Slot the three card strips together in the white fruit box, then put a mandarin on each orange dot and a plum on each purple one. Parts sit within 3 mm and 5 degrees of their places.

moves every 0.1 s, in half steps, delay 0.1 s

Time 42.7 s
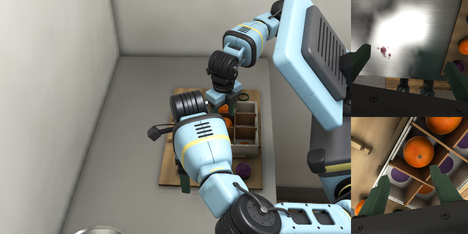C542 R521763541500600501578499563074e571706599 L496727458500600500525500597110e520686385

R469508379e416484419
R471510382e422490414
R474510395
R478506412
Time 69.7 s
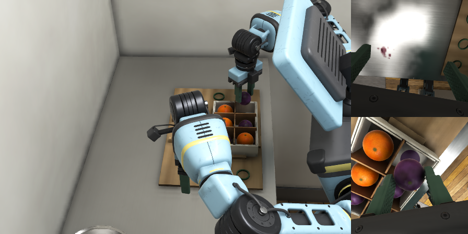C542 R542761569500600501578499563045e603712615 L496728457500600500525500597110e520686385

hold
hold
R500500500
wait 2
R500510500
R502520499
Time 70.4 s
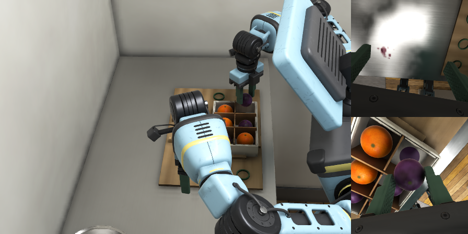C542 R542762568501600501578499563045e603712615 L496728457500600500525500597110e520686385

R502532499
R502540499
R503536500
R501530502e500504500
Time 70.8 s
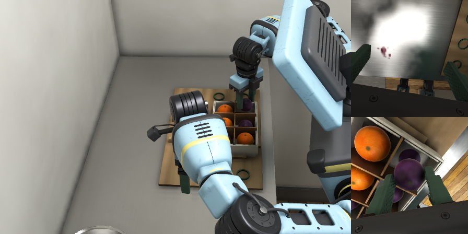C542 R543768568501600501578499563045e603715615 L496728457500600500525500597110e520686385

R500526500e500502500
R499524498e497504500
R500520500
R500514500
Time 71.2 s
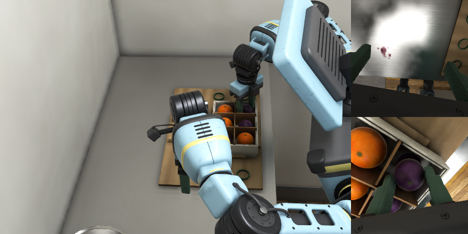C542 R543774568501600501578499563045e603716615 L496728457500600500525500597110e520686385

R500508500
hold
hold
hold
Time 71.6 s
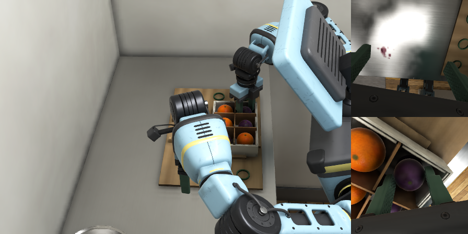C542 R543776568501600501578499563045e603717616 L496728457500600500525500597110e520686385

R500500500500500500504
hold
hold
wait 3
R500490500
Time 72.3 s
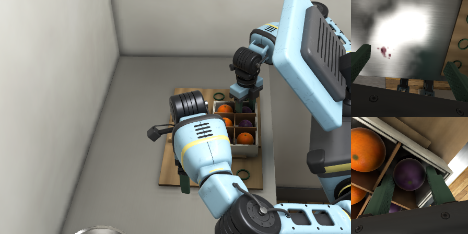C542 R543777568501600501578499563049e603717616 L496728457500600500525500597110e520686385

R500478500
R500466500
R500456500
R500442500
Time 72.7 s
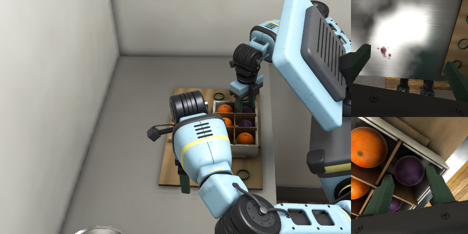C542 R543772568501600501578499563049e603716615 L496728457500600500525500597110e520686385

R500430500500500500531
R500420500
R499418498e494466492
R499426498e494466492
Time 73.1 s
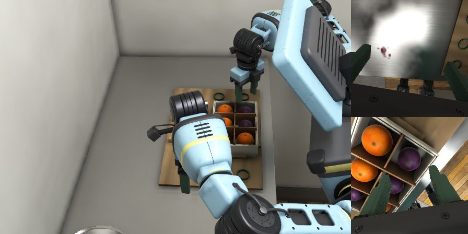C542 R543757568500600501578499563064e603711615 L496728457500600500525500597110e520686385

R500438500e495476494
R500456500e497486497
R500474500e499492498
R500488500e499494498
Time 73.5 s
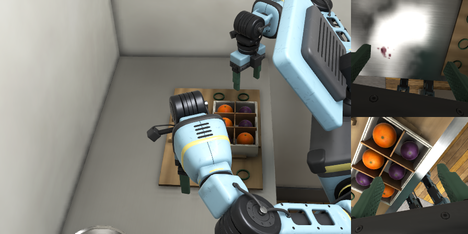C542 R543743568501600501578499562080e602705613 L496728457500600500525500597110e520686385

hold
hold
hold
hold
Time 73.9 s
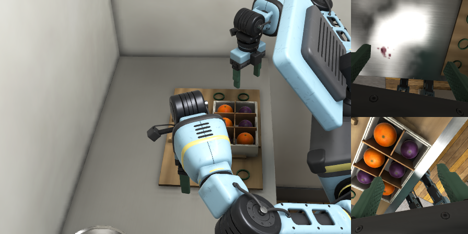C542 R543742568501600501578499562080e602705613 L496728457500600500525500597110e520686385

hold
hold
hold
hold
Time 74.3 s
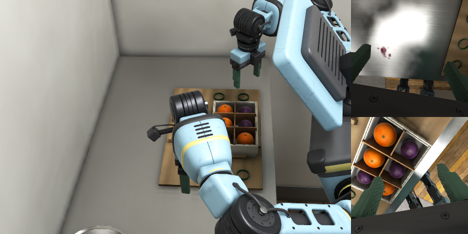C542 R543742568501600501578499562080e602705613 L496728457500600500525500597110e520686385

hold
hold
hold
hold
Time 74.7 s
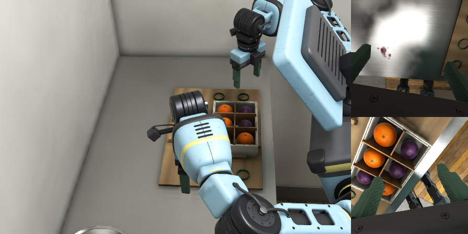C542 R543742568501600501578499562080e602705613 L496728457500600500525500597110e520686385

done
